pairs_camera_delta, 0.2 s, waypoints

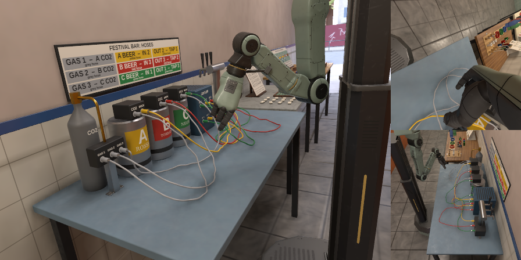R 104 -43 969, -14 56 82, -34 75 -57, 47, tips 19 11 149, 20 101 150, 8 53 90, -13 48 80. Base. Camera 1309, -9 -95 -31

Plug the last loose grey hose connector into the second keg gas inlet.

done
